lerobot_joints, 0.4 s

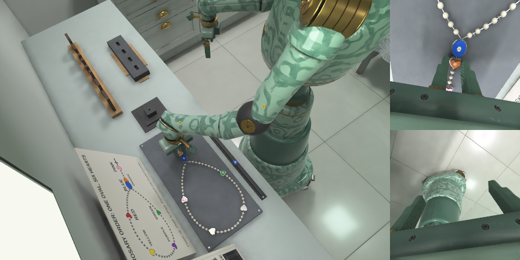R joints 6 -1 -8 84 34 -108 43, 365 -191 961, 0 0 -100, 0 -100 0, 110. L joints 18 19 -23 56 49 -81 -13, 394 309 894, 0 -1 -100, 69 72 -1, 21. Torso joints 628. Base. Camera 146 757 1895, 18 -47 -86, -97 -21 -9
{"right_j1.pos": 5.6, "right_j2.pos": -1.2, "right_j3.pos": -7.8, "right_j4.pos": 83.7, "right_j5.pos": 34.2, "right_j6.pos": -108.3, "right_j7.pos": 42.6, "right_grip.pos": 100, "left_j1.pos": 18.0, "left_j2.pos": 19.1, "left_j3.pos": -23.3, "left_j4.pos": 56.0, "left_j5.pos": 49.4, "left_j6.pos": -80.8, "left_j7.pos": -13.0, "left_grip.pos": 19, "t1.pos": 628.1, "forward.pos": 0.0, "left.pos": 0.0, "turn_left.pos": 0.0}

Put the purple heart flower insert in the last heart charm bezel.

{"right_j1.pos": 5.6, "right_j2.pos": -1.2, "right_j3.pos": -7.8, "right_j4.pos": 83.7, "right_j5.pos": 34.3, "right_j6.pos": -108.3, "right_j7.pos": 42.6, "right_grip.pos": 100, "left_j1.pos": 15.7, "left_j2.pos": 20.4, "left_j3.pos": -24.1, "left_j4.pos": 64.4, "left_j5.pos": 51.4, "left_j6.pos": -86.8, "left_j7.pos": -13.6, "left_grip.pos": 26, "t1.pos": 628.2, "forward.pos": 0.1, "left.pos": 0.1, "turn_left.pos": 0.0}
